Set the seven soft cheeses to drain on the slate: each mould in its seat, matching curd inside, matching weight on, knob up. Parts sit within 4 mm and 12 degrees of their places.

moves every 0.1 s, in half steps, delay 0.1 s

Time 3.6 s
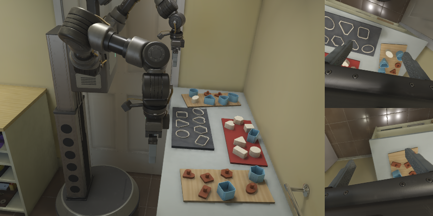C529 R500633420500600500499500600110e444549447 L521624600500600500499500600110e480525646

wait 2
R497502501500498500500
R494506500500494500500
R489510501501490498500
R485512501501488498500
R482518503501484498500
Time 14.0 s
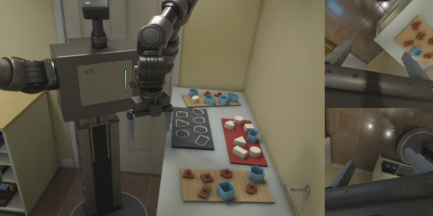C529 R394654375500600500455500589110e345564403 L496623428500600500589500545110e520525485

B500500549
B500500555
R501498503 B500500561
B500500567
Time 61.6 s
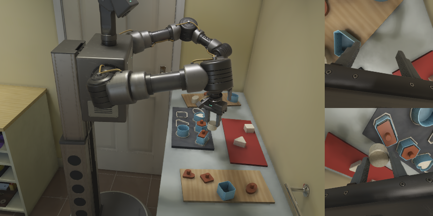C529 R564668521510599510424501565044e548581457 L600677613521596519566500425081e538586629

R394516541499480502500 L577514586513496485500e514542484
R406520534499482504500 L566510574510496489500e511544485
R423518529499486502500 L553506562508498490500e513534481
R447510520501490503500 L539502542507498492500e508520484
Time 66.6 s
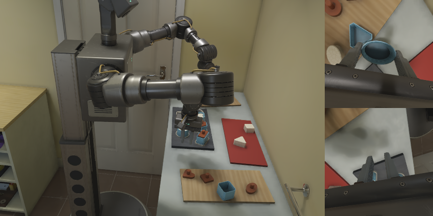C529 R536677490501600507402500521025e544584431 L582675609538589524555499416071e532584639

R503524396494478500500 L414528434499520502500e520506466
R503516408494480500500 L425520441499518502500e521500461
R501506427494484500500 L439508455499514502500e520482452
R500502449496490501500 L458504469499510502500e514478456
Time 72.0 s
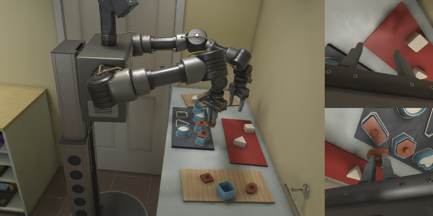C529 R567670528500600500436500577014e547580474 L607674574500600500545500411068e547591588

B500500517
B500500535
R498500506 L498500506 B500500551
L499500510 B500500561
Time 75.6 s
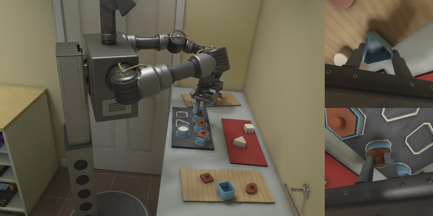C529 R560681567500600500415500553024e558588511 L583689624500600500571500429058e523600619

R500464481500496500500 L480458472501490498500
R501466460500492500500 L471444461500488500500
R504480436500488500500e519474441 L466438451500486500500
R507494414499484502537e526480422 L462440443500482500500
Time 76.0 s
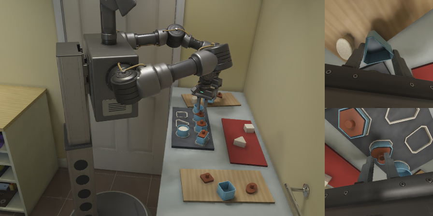C529 R560675564501600500414500550024e559583506 L579681619500600500575500434058e520592625

R509498396499480502500e527484406 L459448440500480500500e483452520
R510500387500478500500e524488396 L454458434499480502500e486454510
R509500385500476500500e519490392 L452470429497480501500e489458501
R509498385500476500500e512490392 L451482427497478501500e493468496
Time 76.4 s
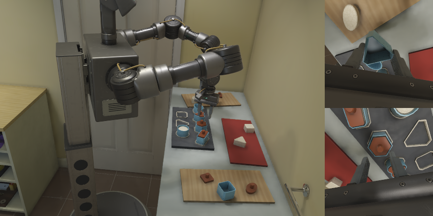C529 R562674543500600500407500538052e565580487 L571670606501600501583500445058e517582630

R509500385500478500500e506492392 L448494428499476502500e498484493
R509500385499478502500 L447500425499476502500e504494489
R510500387497478501500 L449500426499478502500e504486480
R509500383498476499500 L449500426500478500500e506486475
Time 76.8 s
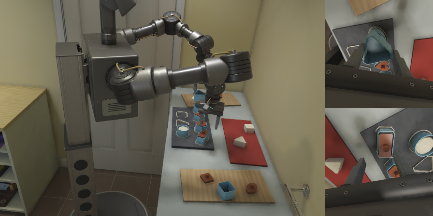C529 R563674519500600501402500522061e566578464 L560667591500600500591500459058e516578629

R509500383500476500500 L447500425500476500500e509494473
R509498385500478500500 L447506425499476502500e513508473
R508500387498478499500 L450514429499478502500e515512467
R511500386498476499500 L453524432500478500500
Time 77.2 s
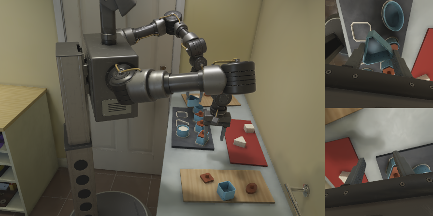C529 R565674495500600501400500505061e562578440 L549668575500600500597500475058e518576623

R511500386499476502500 L456536437498480499500
R509504385500478500500 L459542444497482501500
R509512385498478499500e443522405 L467542453499486502500
R510518387498478499500e442526415 L477532467500490500500
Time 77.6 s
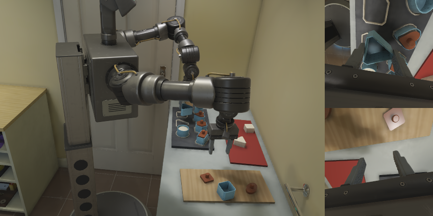C529 R567674470500600501401500488061e551582416 L540675562500600500599500490058e522582615

R509524389498478499500e441530424 L485522480500494500500
R507520397498478499500e442532432 L492510491500496500500
R506510413500482500500e448522447 L497504497
R505504434500486500500e461516464
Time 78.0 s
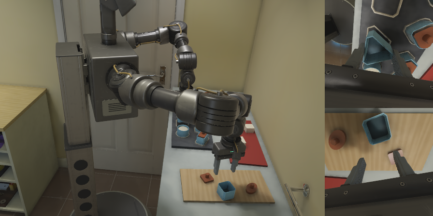C529 R569679447500600500404500472061e538588400 L536680557500600500600500495058e524586611

R504500461498490499500
R502500480
R501500492
hold
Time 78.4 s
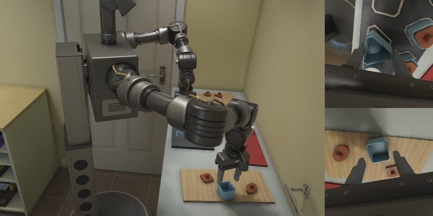C529 R570679437500600500406500465061e532590394 L536680557500600500600500496058e524587611

hold
hold
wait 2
L499498502
hold
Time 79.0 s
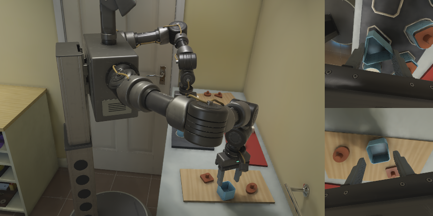C529 R570679437500600500406500465061e532590394 L536680557500600500600500495058e524587611

hold
hold
R502504501 L498506499
R502512501 L498512499
R500524500 L498520499497500501500
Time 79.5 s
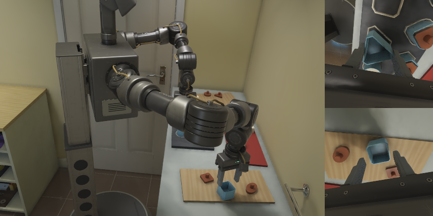C529 R570680437500600500406500465061e533590394 L536681557500600500600500495058e524587611

R500534500 L500526500
R499536502e504524499 L501528503500498500500
R499530502 L499524502
R498520499 L500516500
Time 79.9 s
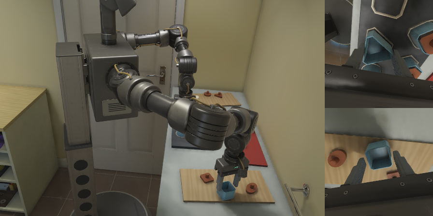C529 R570687437500600500406500465061e534593395 L536686557499600499600500496058e524591611

hold
hold
R500500500501500498488 L497500501500500500510
hold
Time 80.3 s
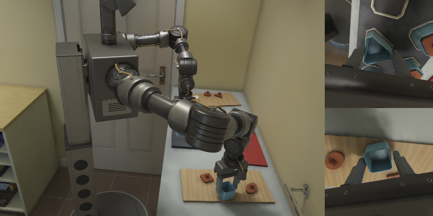C529 R570689437500600500406500465061e534595395 L536687557500600500600500496058e525592611

L500500500
hold
R499498504
R496488511 L500494500
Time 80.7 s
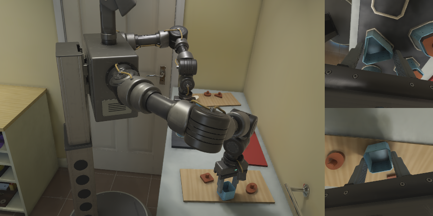C529 R570689437501600500406501465051e534595395 L536687557500600500600500496068e525592611

R494472523500502500500 L500488500
R491450541500504500500 L499476502
R486432561500504500500 L500468506500502500500
R481426578499506502500 L504466514500504500500
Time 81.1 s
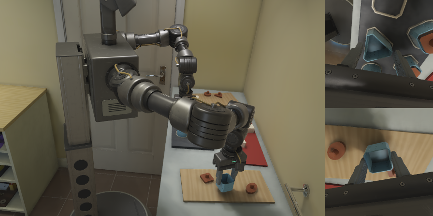C529 R569681443501600500406501467051e535593396 L536684557500600500600500496068e524591611

R479432590499508502500e541448549 L507472523500506500494
R476450597500508500500e547448562 L511484537498508499500
R476466604500508500500e553456575 L515494549498510499500
R474484609501508503500e558466587 L522498562500512500500
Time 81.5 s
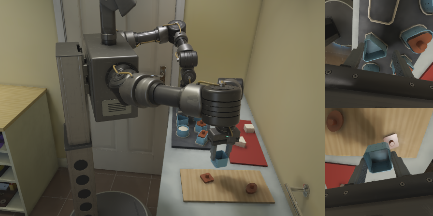C529 R564669462501600500404501472051e543583406 L538679563500600499600500491062e523586616

R474496611501508503500e558474597 L524500573502514501500
R474500611502508501500e554478604 L526500580500516500500
R473500613502508501500 L526500580500518500500
R474498611500510500500 L526500580501518498500
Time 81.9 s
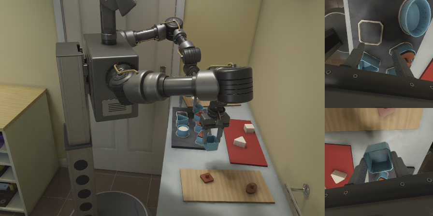C529 R560668482500600500403500477051e555576426 L542679576500600499598500482062e519585627

R474498611500510500500 L528500581501518498500e475486544
R474500609502508501500 L525500582500516500500e476488541
R474500611502508501500 L526500580500516500500
R472498609500508500500 L526502580501516498500
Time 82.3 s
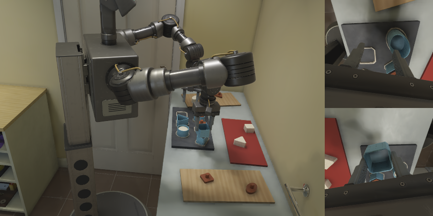C529 R554667506500600500401500484051e563574451 L548679593500600499595500469062e514583636

R472500611500510500500e503494619 L526506580503518499500
R474500611502510501500e494494614 L526510580502518501500
R474498609502508501500 L527512578500516500500
R474498609502508501500 L525510571500516500500
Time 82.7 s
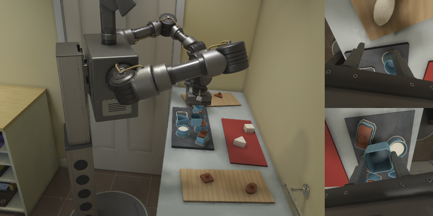C529 R549668529500600500400500491051e564573476 L554681610500600500591500458062e510583643

R474500609501508498500 L520508566501514498500
R474502609501508498500 L517504552501512498500
R472504609500508500500e466510603 L513500542500508500500
R474516605502508501500e462514597 L510498527500506500500
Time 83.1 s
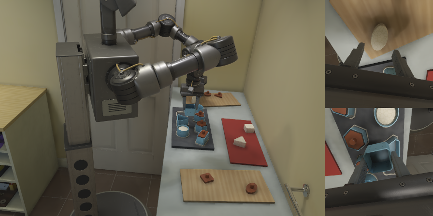C529 R543668555500600500400500497051e560574499 L559682625500600499585500448062e508585646

R477530602502508501500 L505498516
R479544588502508501500 L502500507
R482552572501506498500
R490542549501504498500
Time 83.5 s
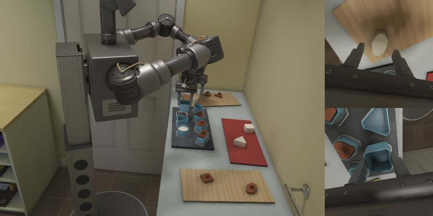C529 R538675576499600500400499503051e552580519 L560682628500600499584500446062e507585647

R495526528
R499512510
hold
hold
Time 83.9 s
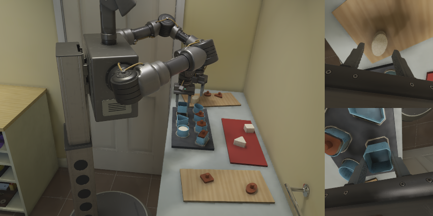C529 R536680581500600500400500504051e548586526 L560682628500600500584500446062e507585647

hold
R500502500 L500502500502502501500
R503506499 L501504498
R503512499 L501508498
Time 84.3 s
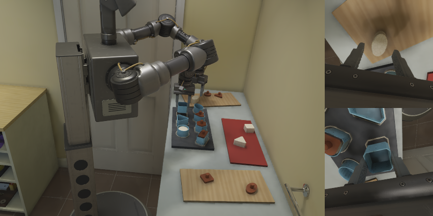C529 R536680581500600500400500504051e548586526 L560682628500600500584500446062e508585646

R501518498 L501512498
R500522500 L500516500
R500524500 L500518500
R500522500 L500518500
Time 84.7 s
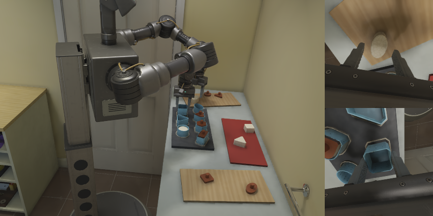C529 R537683581500600500400500504051e548588526 L560685628500600500584500445062e508587646

R498518499 L500518500
R498510499 L500514500
R500504500500500500510 L498510499500500500472
L498506499
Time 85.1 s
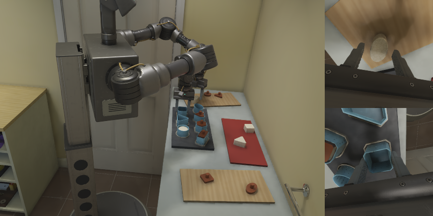C529 R537687581500600500400500504051e548591527 L560689628500600500584500445062e509589646

hold
hold
hold
hold
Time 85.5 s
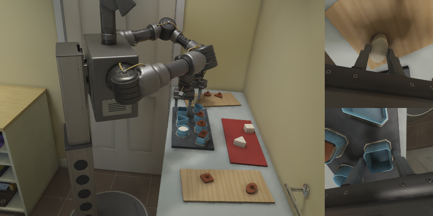C529 R537687581500600500400500504061e548591527 L560689628500600500584500445035e509590646

hold
hold
hold
R499490497 L501492496500498500500
R501476496500498500500 L501482492498496499500
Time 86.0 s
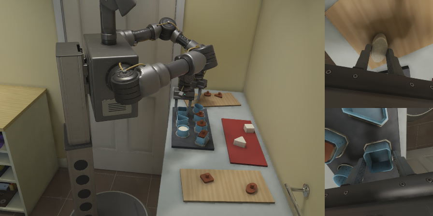C529 R537687581500600500400500504061e548591527 L560689628500600500584501446034e509590646

R508456490 L501462484499490497500
R519444481e508452475 L501446477501484498500e495462496
R535446465500498500500 L499434470500478500500e500458487
R550460449500498500512 L499434464499474502500e501462485
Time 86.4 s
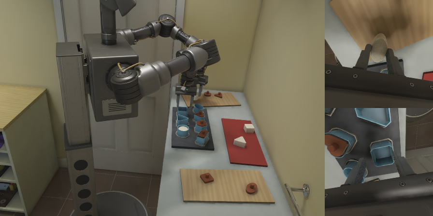C529 R540678578500600500400500503061e550585524 L560681624501600500588499453034e508585646

R568478436500496500500 L501442458500470500500e504468482
R576494428 L503460459500468500500
R582500424500496500500 L501478458499466502500
R580500425500496500500 L501490458499468502500
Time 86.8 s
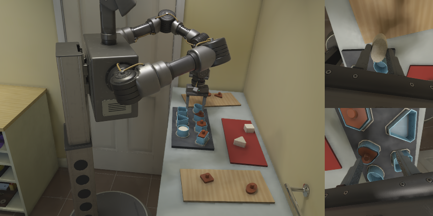C529 R554674564500600500400500501073e557580510 L560670616501600500597499474034e508578643

R580500425500496500500 L499496458500468500500
R580500423498496499500 L499498458500468500500
R582500424e517492436 L499502458500468500500
R580500423500496500500e513492441 L501504458500468500500
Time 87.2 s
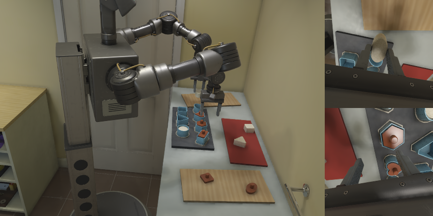C529 R571674549500600500400500498073e563579495 L560669607500600500600500498034e511579639

R580500425500496500500e511494441 L501508458500468500500
R580500423501496498500 L501512458500468500500e515504473
R580504425 L501512458500470500500e514496471
R576514430500496500500 L500508462500472500500e513500475
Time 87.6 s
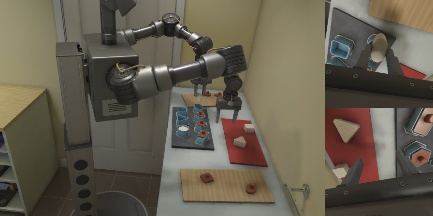C529 R588674532500600500400500495073e565578482 L561671598500600500598500521034e514581634

R567526438 L500504468500476500500e510506482
R552536452e510540476 L499502477498482499500e506502489
R534532467e510538482 L500502487498488499500e503500492
R519520481499498497500e505524491 L499500491500494500500e504504495
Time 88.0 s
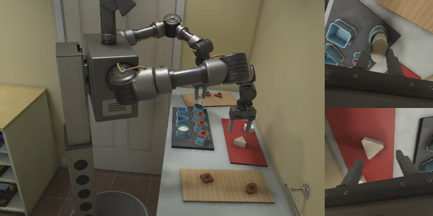C529 R601680520500600500400500493073e567583475 L561672592500600500593500536034e517581630

R509506492 Le504504495
hold
hold
hold
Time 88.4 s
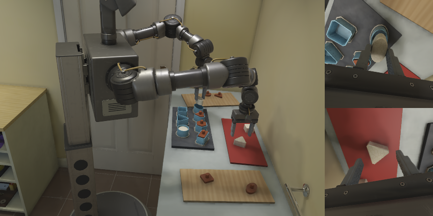C529 R602682519501600500400501492073e568586474 L560672591500600500593500538034e517582629

R499502502499500502500 L503502499
R499504502501502503500 L503508499498504499500
R499508502 L500518500
R500512500500500500500 L498526499
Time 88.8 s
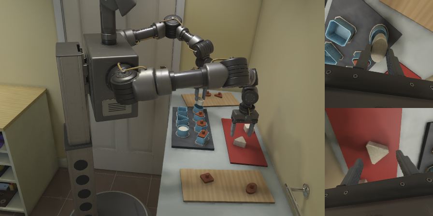C529 R602682519500600500400500493073e568586474 L561673591500600500593500537034e517582629

R498516499 L498532499
R498520499 L500534500
R500520500 L500530500
R500518500 L500524500
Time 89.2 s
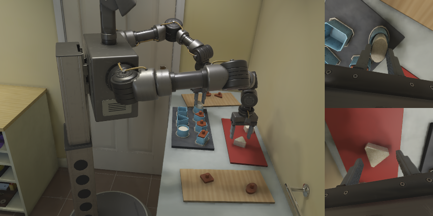C529 R602686519500600500400500493073e568589475 L561680591500600499593500536034e518587629

R500514500 L500514500
R500510500500500500471 L500506500500500500513
R500506500
hold
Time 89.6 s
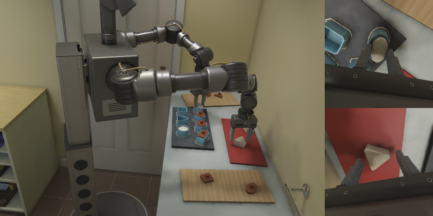C529 R602689519500600500400500493073e568591475 L561683591500600499593500536039e519589629

hold
hold
hold
hold
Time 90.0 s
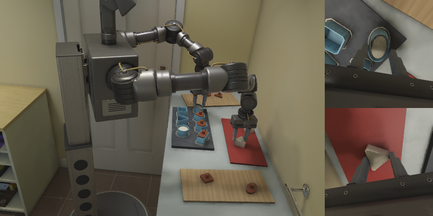C529 R602689519500600500400500493045e569591475 L561683591500600499593500536047e519589629

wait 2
R490490505500496500500 L499492502
R478474510500492500500 L500484506500498500500
R460448520501486498500 L504474518500494500500
R444430528501480498500 L508468532496490499500
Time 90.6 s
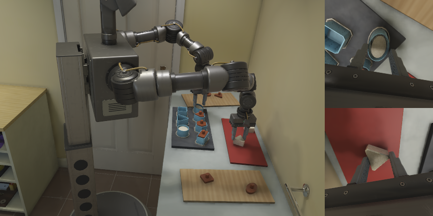C529 R600687520500600500401500490044e568589475 L561682592500600499593500537047e518589629

R429426537500472500500e486436504 L516476554493484496500
R418432544499468502500 L524488573493478496478
R407450551499464502500 L532496588491472495500e474502548
R405470553500462500500 L534500595489470494500
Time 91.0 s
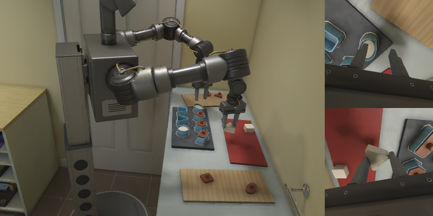C529 R586673527500600500404500472044e566577475 L564677602503600496588500547047e514587636

R401486551500462500500 L535502598490468492500
R398494553499462502500 L535504598490468491500
R398500555499460502500 L535510598490468491500
R400502555500462500500e482490566 L536518596492470491500
